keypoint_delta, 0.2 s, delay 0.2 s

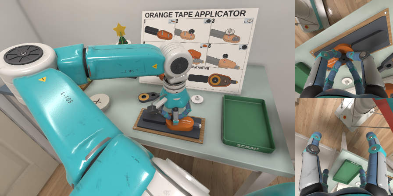R 324 313 101, 0 100 0, -82 0 58, 126, tips 0 -73 123, 72 0 123, 0 72 123, -72 0 123. L 38 416 344, 0 100 0, -100 0 3, 21, tips 0 17 122, 17 0 122, 0 -17 122, -17 0 123. Camera 465, -8 68 73, 99 12 0

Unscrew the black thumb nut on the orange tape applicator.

R500500500 L500500500499500522502500478t500504500i504500500m500496500r496500500
